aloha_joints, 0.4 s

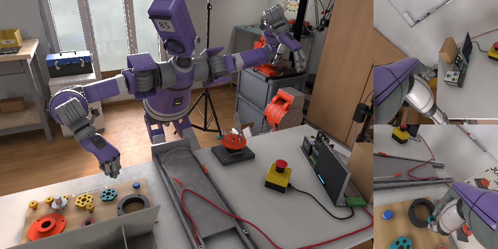R joints 110 79 -60 85 104 -73 -32, 528 -429 143, 0 -1 -100, 81 58 -1, 5, tips 15 32 125, 15 60 126, 7 44 69, -10 41 61. L joints 158 82 -68 119 90 -115 51, 380 372 335, 0 0 -100, -94 -34 0, 96, tips 15 12 123, 21 -106 124, 4 -106 125, -13 -107 122. Torso joints 295. Base. Camera 1212 -469 688, -79 35 -50, 41 91 -1
[2.760, 1.434, -1.189, 2.079, 1.567, -2.000, 0.888, 1.00, 0.015, 0.012, 0.123, 0.021, -0.106, 0.124, 0.004, -0.106, 0.125, -0.013, -0.107, 0.122, 1.917, 1.381, -1.048, 1.485, 1.822, -1.279, -0.550, 0.05, 0.015, 0.032, 0.125, 0.015, 0.060, 0.126, 0.007, 0.044, 0.069, -0.010, 0.041, 0.061, 0.295, 0.000, 0.000, 0.000]

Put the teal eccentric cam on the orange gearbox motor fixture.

[2.758, 1.436, -1.190, 2.080, 1.567, -1.997, 0.888, 1.00, 0.015, 0.012, 0.123, 0.021, -0.106, 0.124, 0.004, -0.106, 0.125, -0.013, -0.107, 0.122, 1.943, 1.377, -1.063, 2.020, 1.395, -1.249, 0.419, 0.00, 0.016, 0.036, 0.123, 0.016, 0.055, 0.124, 0.007, 0.043, 0.069, -0.010, 0.041, 0.061, 0.296, 0.000, 0.000, 0.000]
